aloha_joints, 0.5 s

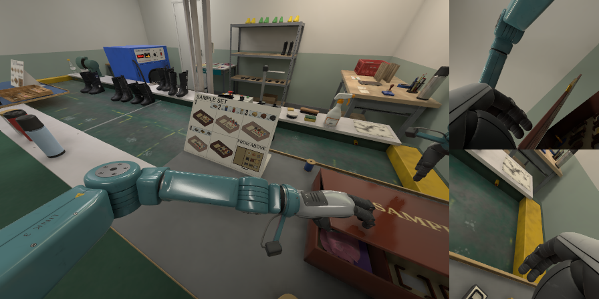R joints -25 125 2 80 91 -49 67, 497 -620 145, -10 -1 -100, 58 -81 -5, 57, tips 15 11 124, 21 83 125, 4 83 125. L joints 83 2 -94 99 46 -5 28, 320 -268 166, -6 -73 -68, 6 68 -73, 38, tips 15 -20 125, 21 -73 125, 4 -73 125. Torso joints 292. Base. Head 0 37. Camera 161 0 490, 80 0 -60, 0 -100 0
[1.445, 0.035, -1.633, 1.719, 0.802, -0.082, 0.497, 0.39, 0.015, -0.020, 0.125, 0.021, -0.073, 0.125, 0.004, -0.073, 0.125, -0.439, 2.182, 0.038, 1.404, 1.585, -0.851, 1.164, 0.60, 0.015, 0.011, 0.124, 0.021, 0.083, 0.125, 0.004, 0.083, 0.125, 0.292, 0.000, 0.000, 0.000, 0.001, 0.649]

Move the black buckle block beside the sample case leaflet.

[1.448, 0.033, -1.635, 1.718, 0.804, -0.082, 0.499, 0.37, 0.015, -0.023, 0.125, 0.021, -0.073, 0.125, 0.004, -0.073, 0.125, -0.687, 2.222, 0.092, 1.355, 1.515, -0.759, 1.344, 0.64, 0.015, 0.008, 0.124, 0.021, 0.085, 0.125, 0.004, 0.085, 0.125, 0.292, 0.000, 0.000, 0.000, 0.003, 0.648]
